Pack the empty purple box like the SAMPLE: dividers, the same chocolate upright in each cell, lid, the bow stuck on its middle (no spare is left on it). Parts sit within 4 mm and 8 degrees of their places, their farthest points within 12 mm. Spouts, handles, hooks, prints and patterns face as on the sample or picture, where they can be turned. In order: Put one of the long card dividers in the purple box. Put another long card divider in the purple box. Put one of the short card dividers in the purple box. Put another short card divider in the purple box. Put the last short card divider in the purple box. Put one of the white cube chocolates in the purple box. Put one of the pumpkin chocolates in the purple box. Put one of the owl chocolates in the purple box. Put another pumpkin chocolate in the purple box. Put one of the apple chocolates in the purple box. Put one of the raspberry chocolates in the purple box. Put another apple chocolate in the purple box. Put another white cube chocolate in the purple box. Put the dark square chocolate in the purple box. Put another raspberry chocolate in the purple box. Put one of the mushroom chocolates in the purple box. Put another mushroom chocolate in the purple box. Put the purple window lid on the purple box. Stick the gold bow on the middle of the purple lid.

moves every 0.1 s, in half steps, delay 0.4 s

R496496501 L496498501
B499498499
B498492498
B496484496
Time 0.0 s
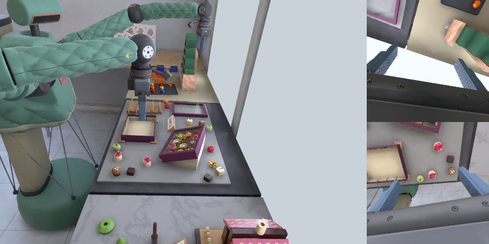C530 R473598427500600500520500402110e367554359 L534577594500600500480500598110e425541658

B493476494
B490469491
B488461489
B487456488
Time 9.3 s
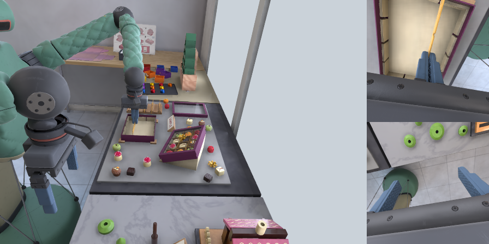C530 R446598336500600500506500400110e332554282 L458640476500600497400500494002e420541590

L496512502
L496506502
hold
L499500503500500500500
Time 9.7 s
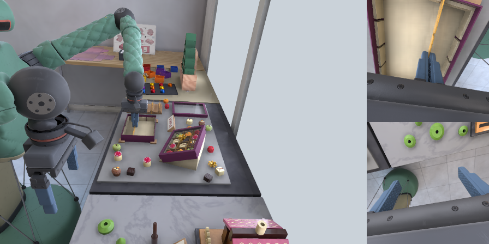C530 R446598336500600500506500400110e332554282 L458645476500600499400500494002e422543588

hold
hold
L498500501500500500512
Le506502490
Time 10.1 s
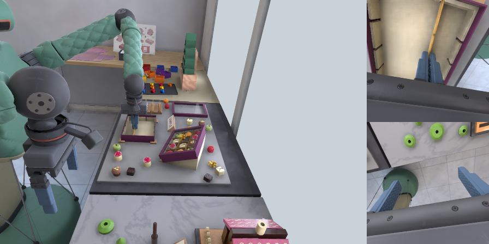C530 R446598336500600500506500400110e332554282 L458647476500600500400500494002e423544588

hold
hold
L496494502
L496482502
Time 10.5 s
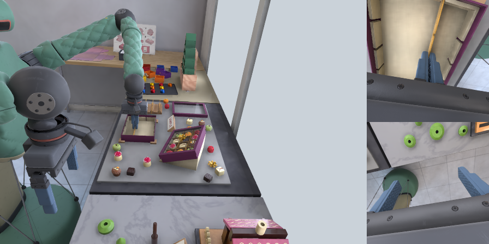C530 R446598336500600500506500400110e332554282 L458647476500600500400500494002e423544588

L498466501
L499450503
L499444512e485482510
L494460534e479490526
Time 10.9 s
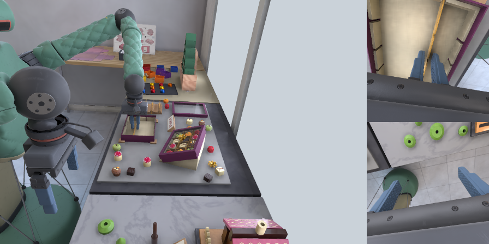C530 R446598336500600500506500400110e332554282 L458647476500600500400500494014e423543587

L490480558e473502546
L488492592e460512574
L486498615e446520592
L483500628e436524599
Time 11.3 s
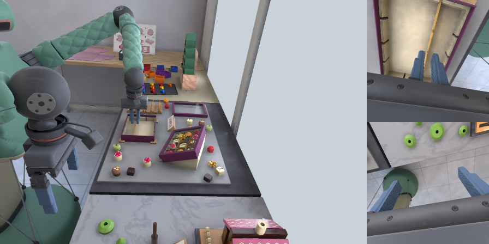C530 R446598336500600500506500400110e332554282 L458638476500600500400500494014e420540589

L482498628500500500500e429528598
L483500628e426532595
L483506623e427538588
L486510606e437536572
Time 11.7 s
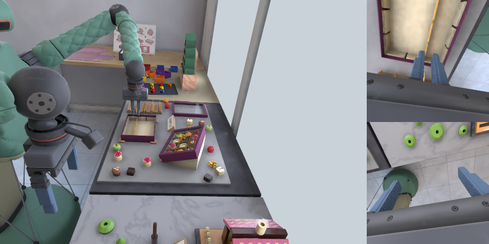C530 R446598336500600500506500400110e333554282 L456636493500600500400500494014e410541605

L488512581e455530550
L494512547e479518526
L498506523
L498502505
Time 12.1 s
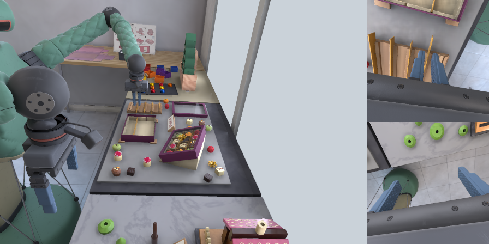C530 R446598336500600500506500400110e332554282 L453637519500600499400500494014e393547626

hold
hold
hold
L499508503
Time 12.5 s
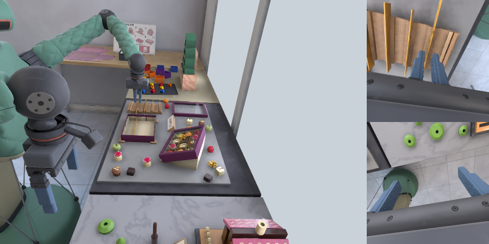C530 R446598336500600500506500400110e332554281 L451639531500600500400500494014e386551634

L499518503
L499524503
L498518501
L498510501
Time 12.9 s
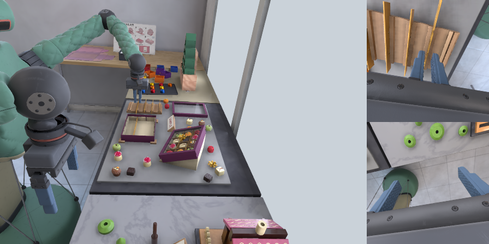C530 R446598336500600500506500400110e333554282 L451640531500600500400500494014e385551634

hold
hold
L496498502500500500494
hold
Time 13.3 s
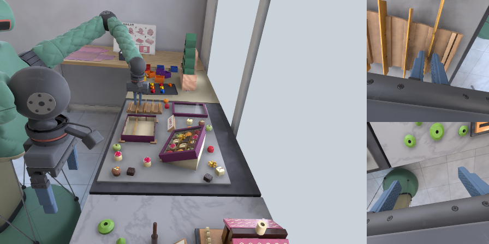C530 R447598336500600500506500400110e333554282 L451644531500600500400500494014e387553634

L498500501
L499500503500500500497
hold
hold
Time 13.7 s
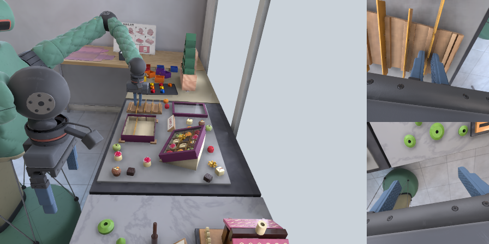C530 R446598336500600500506500400110e333554281 L451644531500600500400500494011e387553634

L498498501
L498498501500500500497
hold
hold
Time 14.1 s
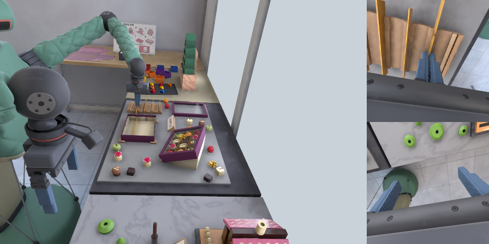C530 R446598336500600500506500400110e333554281 L451645531500600500400500494002e387554634

L498484501
L497466499
L501446488499500498500e501476488
L507436472e512468474
L517450443498500501500e541466452
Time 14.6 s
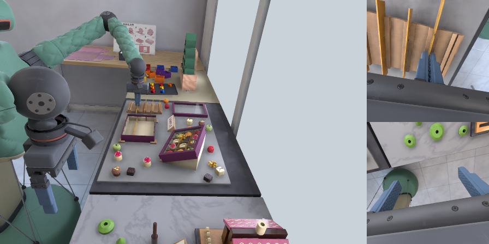C530 R446598336500600500506500400110e333554281 L451644531500600500400500494002e387554634

L527474414496500502500e569470431
L534492391e590474410
L537498383497500499500e593482402
L538500375495500498500e590488397
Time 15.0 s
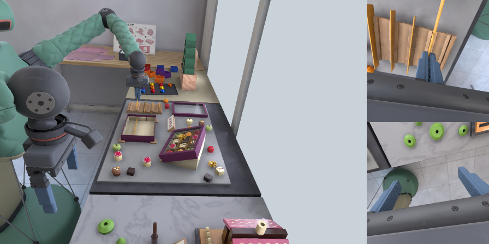C530 R446598336500600500506500400110e332554281 L453634527500600500400500494002e387549632

L538500375e587492394
L533508384495500498500e579500400
L531512397495500498500e571508406
L522514425e551512431
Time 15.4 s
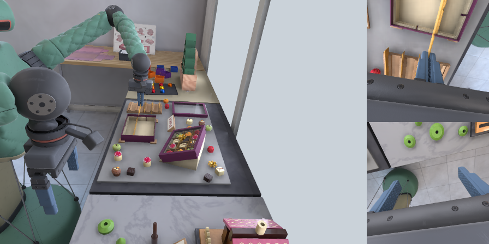C530 R447598336500600500506500400110e333554282 L460632504499600498400499494002e402543616

L513508454e535512452
L504502480e520510477
Le510506489
hold
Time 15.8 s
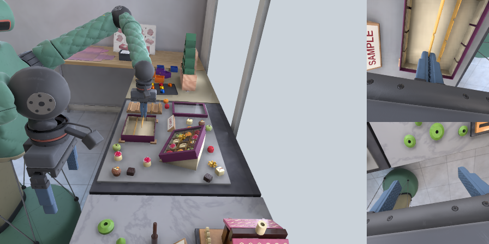C530 R446598336500600500506500400110e333554282 L467635481500600496400500494002e417541596

hold
L500506500
L501514502
L498514505
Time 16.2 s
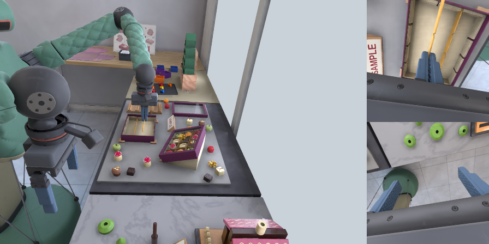C530 R446598336500600500506500400110e332554282 L469636477500600495400500494002e421542590

L497508508
L496506506
L496508502504500500500
L497512499507500501500
